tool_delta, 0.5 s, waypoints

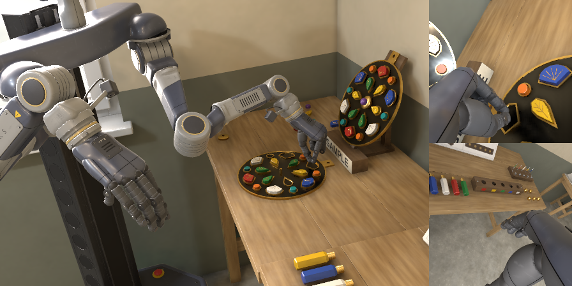R -187 439 632, 0 100 0, 85 0 -53, 96, tips 15 -12 123, 21 106 124, 4 106 125, -13 107 122, -28 104 102. L 206 719 1193, 0 100 0, -87 0 49, 0, tips 15 -40 124, 17 -51 126, 6 -43 68, -9 -40 61, -21 -40 55. Base. Camera 752, -6 47 88, 99 12 0

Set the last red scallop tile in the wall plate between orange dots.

R500500500500500500500 L466517481500500484522t500522500i498477501m500500506r500500505l500501504 B500500500
